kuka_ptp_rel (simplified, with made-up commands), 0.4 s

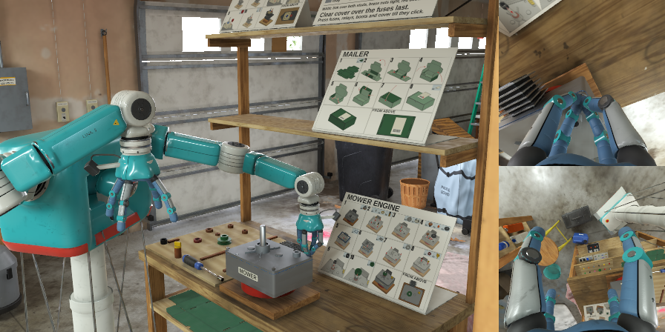R joints 73 75 -39 111 107 -113 -33, 385 -326 444, 1 1 -100, 0 100 1, 126, tips 0 -73 123, 72 0 123, 0 72 123, -72 0 123. L joints 72 32 -71 43 83 -80 -170, 607 267 159, 1 0 -100, 97 -23 1, 0, tips 0 4 120, 7 0 123, 0 -5 122, -7 0 123. Torso joints 639. Base. Camera 906 -1187 751, -31 93 -21, 95 32 -2

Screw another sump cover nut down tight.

R: PTP_REL {A1 -0.24, A2 0.58, A3 0.34, A4 0.73, A5 0.39, A6 0.19, A7 0.23}
L: PTP_REL {A1 0.45, A2 2.02, A3 0.33, A4 4.13, A5 -0.11, A6 -1.26, A7 2.27}
L: GRIP(22.3)
L: SET_thumb({thumb_x 0.0, thumb_y 31.2, thumb_z 15.1})
L: SET_index({index_x 38.9, index_y 0.0, index_z 25.0})
L: SET_middle({middle_x 0.0, middle_y -42.2, middle_z 26.0})
L: SET_ring({ring_x -41.1, ring_y 0.0, ring_z 26.0})
